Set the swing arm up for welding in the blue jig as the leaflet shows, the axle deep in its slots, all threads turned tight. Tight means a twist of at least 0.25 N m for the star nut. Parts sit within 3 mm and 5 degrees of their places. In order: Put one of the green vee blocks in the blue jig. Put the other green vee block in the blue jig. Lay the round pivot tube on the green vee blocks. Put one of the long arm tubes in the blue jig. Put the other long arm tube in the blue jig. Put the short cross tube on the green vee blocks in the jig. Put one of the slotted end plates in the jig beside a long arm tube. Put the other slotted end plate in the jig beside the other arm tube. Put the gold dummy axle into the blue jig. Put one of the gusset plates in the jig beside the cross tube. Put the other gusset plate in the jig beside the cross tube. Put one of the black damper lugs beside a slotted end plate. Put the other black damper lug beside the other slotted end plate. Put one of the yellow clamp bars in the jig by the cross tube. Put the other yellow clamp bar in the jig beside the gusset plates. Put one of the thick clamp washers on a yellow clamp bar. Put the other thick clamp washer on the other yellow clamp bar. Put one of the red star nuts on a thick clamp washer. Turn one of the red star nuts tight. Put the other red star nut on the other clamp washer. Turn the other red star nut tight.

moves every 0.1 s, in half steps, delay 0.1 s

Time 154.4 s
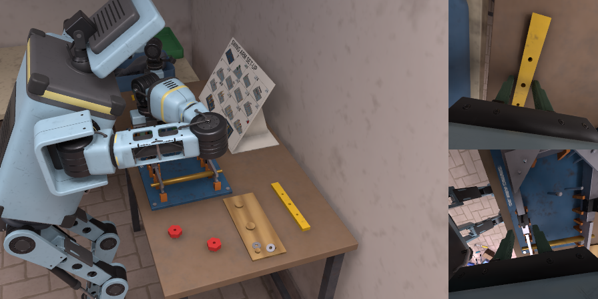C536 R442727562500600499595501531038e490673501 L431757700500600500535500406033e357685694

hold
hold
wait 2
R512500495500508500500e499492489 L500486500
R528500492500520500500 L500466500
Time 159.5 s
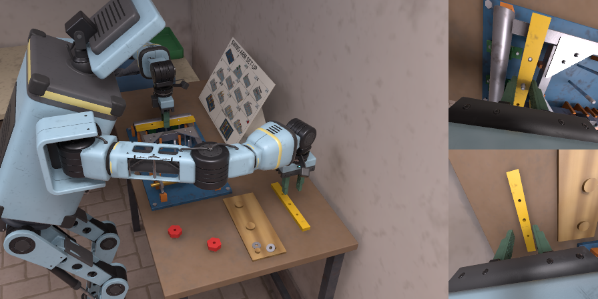C536 R554743523500600499406500465038e490682481 L449740614500600500532500405026e413691682

L500504500
L500502500
hold
hold
L500498500
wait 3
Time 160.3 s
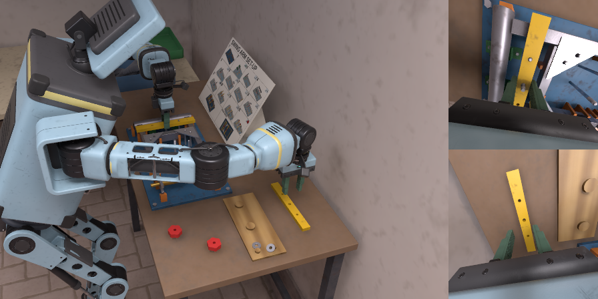C536 R554743523500600499406500465038e490682481 L449740614500600500532500405026e413692682

L500496500
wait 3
R499518496 L500500500500500500510
R498536493497500501500 L500498500
R497558491 L500490500
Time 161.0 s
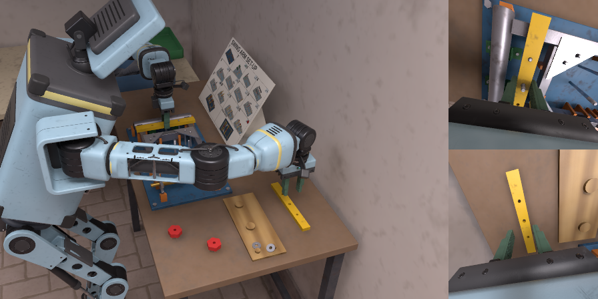C536 R554746522500600498406499465038e490684481 L449740614500600500532500405036e413691682

R498566493 L500478500
R497556495 L499456497
R500534500 L501438498
R500516500 L500444500
